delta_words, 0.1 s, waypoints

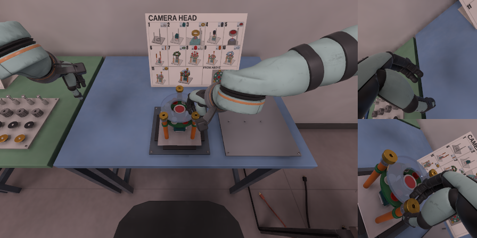R 51 356 266, 0 100 0, -48 0 88, 25, tips 13 21 104, 20 58 106, 5 58 105. L -283 304 315, 0 100 0, 34 0 -94, 39, tips 13 -13 105, 20 -65 105, 5 -65 106. Base. Head 0 48. Camera 508, 0 82 58, 100 0 0

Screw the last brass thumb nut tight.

R up 1 tipaway 0 close 6t500499500i500493500m500494500 L right 1 open 1t500500500i500500500m501500500 B500500500 E498495
